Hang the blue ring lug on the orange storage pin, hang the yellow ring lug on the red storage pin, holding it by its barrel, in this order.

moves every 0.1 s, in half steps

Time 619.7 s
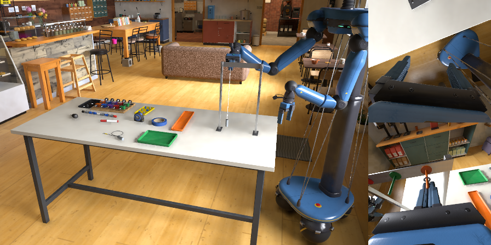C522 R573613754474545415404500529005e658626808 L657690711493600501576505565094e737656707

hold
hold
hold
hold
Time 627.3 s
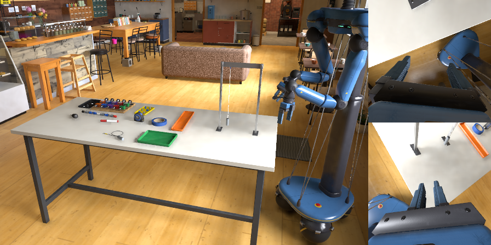C522 R662678783436571470430462560023e773641831 L657690711493600501576505565094e737656707

R529518511
R514510505
R503504500501500502500
hold
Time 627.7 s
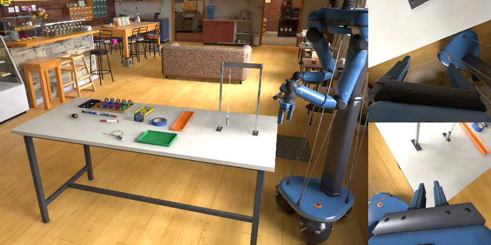C522 R666680785436571471430461560023e777638834 L657690711493600501576505565094e737656707

hold
hold
B501502500
B503506500
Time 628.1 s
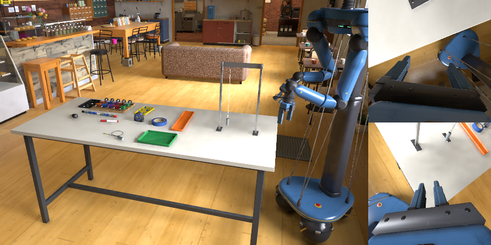C522 R665680784435571471430461560023e777638834 L657690711493600500576505565094e737656707

B506511500
B509516500
B512521500
B514525500
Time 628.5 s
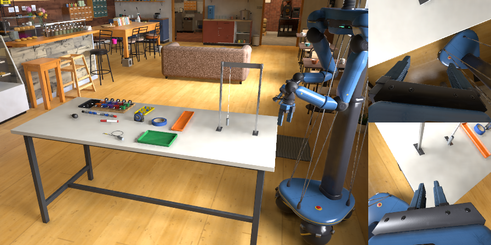C522 R663680776435571471430461560023e774638826 L654690702493600500576505565094e734656699

B515528500
B517532500
B520537500
B522540500
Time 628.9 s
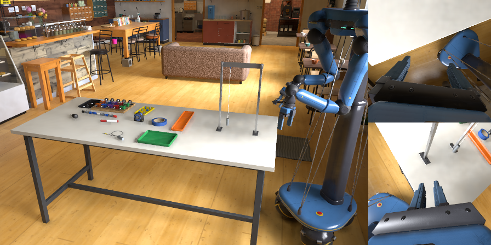C522 R658680759435571471430461560023e770638811 L649690686493600500576505565094e730656684

B524543500
B526547500
R499500498 B528550500
B529553500
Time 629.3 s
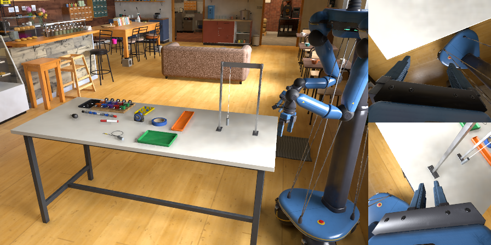C522 R651680736435571471430461560023e763638788 L642690662493600500576505565094e723656661

B530555500
B531557500
B532559500
B533561500
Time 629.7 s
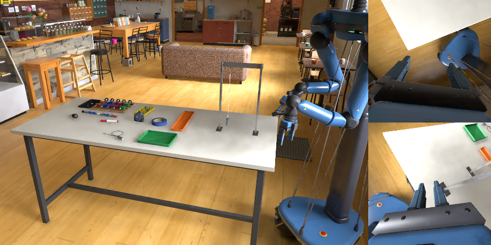C522 R643680707435571471430461560023e756638760 L634690634493600500576505565094e715656633

B534562500
B535563500
B535563500
B535563500
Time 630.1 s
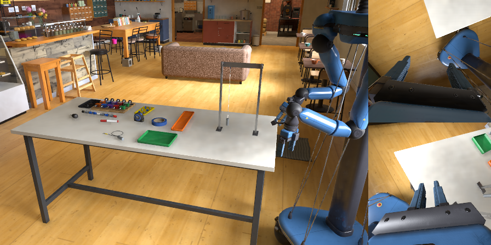C522 R634680676435571471430461560023e747638729 L625690602493600501576505565094e707656602

B535563500
B534563500
B534563500
B534562500
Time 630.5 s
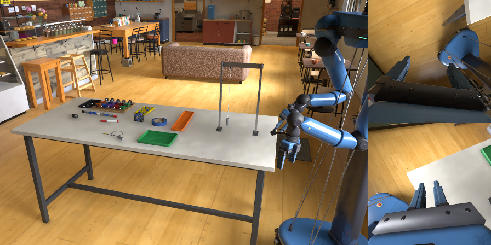C522 R625680645435571471430461560023e738638698 L617690571493600501576505565094e698656571

B533560500
B532558500
B531556500
B530554500
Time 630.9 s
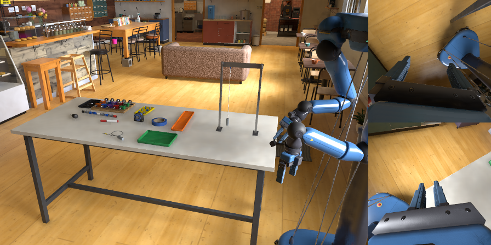C522 R617680617435571471430461560023e729638669 L608690543493600501576505565094e689656543

B528552500
B527549500
B525545500
B523542500
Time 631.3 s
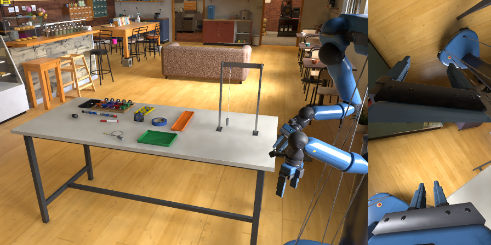C522 R610680593435571471430461560023e722638645 L602690519493600501576505565094e682656518

B521539499
B520535499
B517531500
B515527501
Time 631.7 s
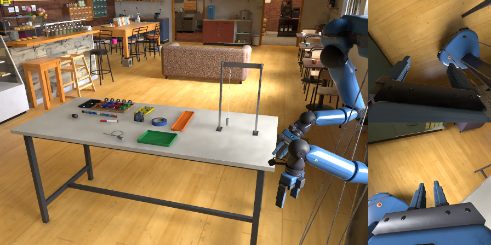C522 R606680577435571471430461560023e718638628 L597690503493600501576505565094e677656501

B512523500
B510518500
B508514500
B505510500
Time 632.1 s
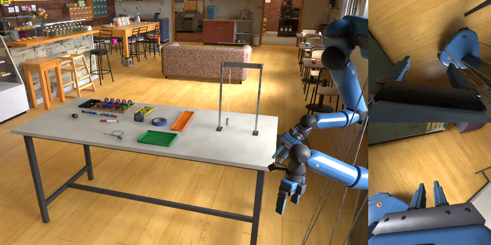C522 R603680568435571471430461560023e715638618 L594690495493600501576505565094e674656492

B502505500
B502501500
B504500500
B508501500
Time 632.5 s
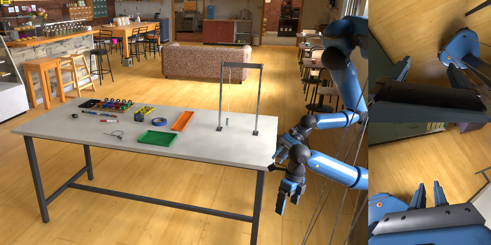C522 R603680568435571471430461560023e714638617 L594690494493600500576505565094e674656490

B513501500
B518501500
B522502500
B525503500
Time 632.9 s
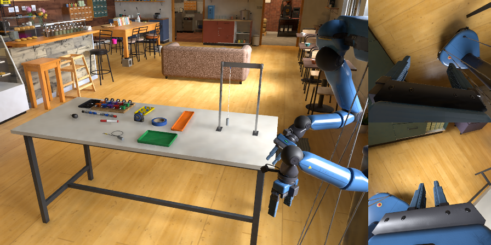C522 R594680565435571471430461560023e707638614 L585690491493600501576505565094e666656488

B528503500
B531503500
B534503499
B537503499
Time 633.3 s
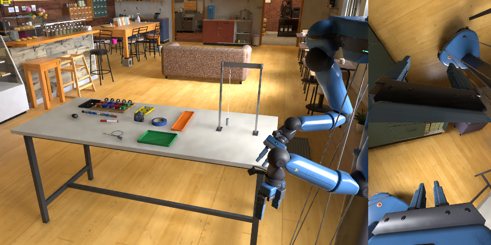C522 R583680561435571471431461561023e694638610 L574690488493600501576505565094e653656483

B539503500
B541504500
B542504500
B543504500
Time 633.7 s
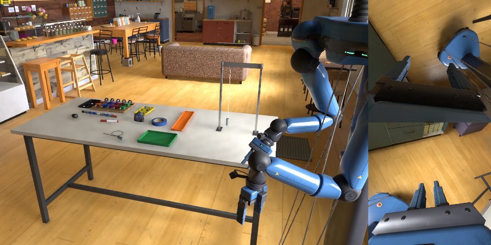C522 R565680556435571471431461561023e676638604 L556690482493600501576505565094e636656478

B543504500
B543504500
B542504500
B541504499
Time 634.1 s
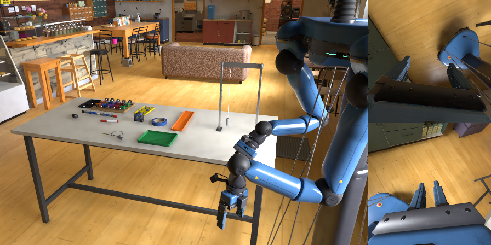C522 R544680549435571471431461561023e658638598 L535690475493600501576505565094e618656472

B540503499
B538503500
B535503500
B533503500
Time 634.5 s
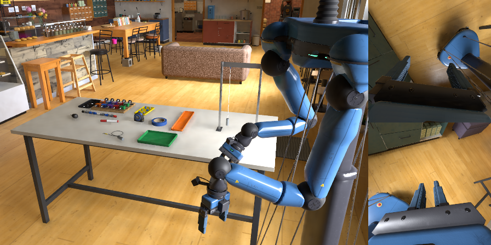C522 R528681544435571471431461561023e642638593 L519690471493600501576505565094e601656467

L503498500 B530503500
B526503500
B522502500
B518501500
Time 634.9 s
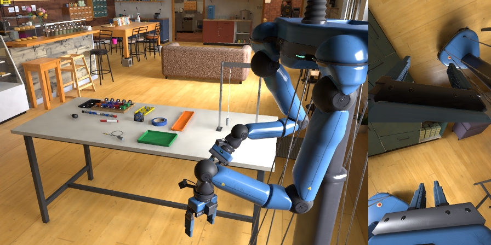C522 R518681541435571471431461561023e630638590 L508690467493600501576505565094e590656463

B514501500
B510501500
B506501500
B503500500
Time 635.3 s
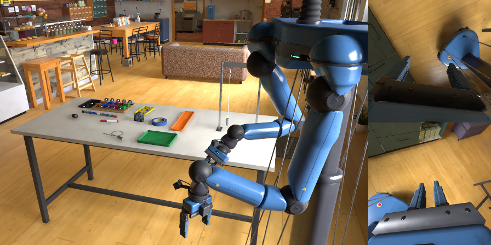C522 R514681540435571471431461561023e626638588 L505690466493600501576505565094e585656462

B504496500
B508491500
B513486500
B518481500
